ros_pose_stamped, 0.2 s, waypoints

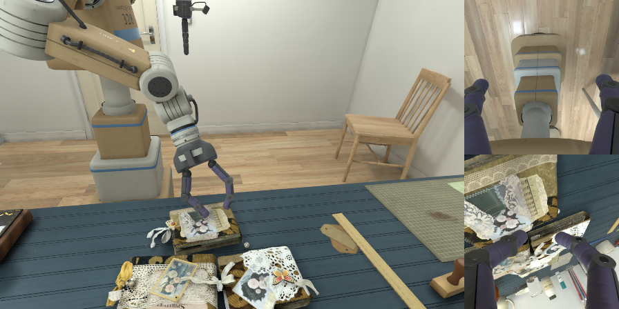R 325 -626 81, 33 -47 -82, 91 -7 40, 33, tips 0 -26 146, 0 24 146. L 282 -36 329, 0 0 -100, 0 -100 0, 126, tips 0 75 146, 0 -74 147. Camera 284 -1035 447, 16 85 -50, 99 -16 3
right_pose: {position: {x: 0.3253, y: -0.6258, z: 0.0815}, orientation: {x: 0.730, y: 0.614, z: -0.028, w: 0.298}}
right_gripper: {position: 0.0331}
right_thumb: {thumb_x: 0.0000, thumb_y: -0.0255, thumb_z: 0.1460}
right_index: {index_x: 0.0000, index_y: 0.0242, index_z: 0.1463}
left_pose: {position: {x: 0.2817, y: -0.0355, z: 0.3288}, orientation: {x: -1.000, y: 0.000, z: 0.002, w: 0.002}}
left_gripper: {position: 0.1261}
left_thumb: {thumb_x: 0.0000, thumb_y: 0.0746, thumb_z: 0.1460}
left_index: {index_x: 0.0000, index_y: -0.0741, index_z: 0.1465}

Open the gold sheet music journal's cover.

right_pose: {position: {x: 0.2855, y: -0.5954, z: 0.0817}, orientation: {x: 0.730, y: 0.614, z: -0.026, w: 0.299}}
right_gripper: {position: 0.0332}
right_thumb: {thumb_x: 0.0000, thumb_y: -0.0257, thumb_z: 0.1461}
right_index: {index_x: 0.0000, index_y: 0.0245, index_z: 0.1464}
left_pose: {position: {x: 0.2820, y: -0.0357, z: 0.3289}, orientation: {x: -1.000, y: 0.000, z: 0.001, w: 0.001}}
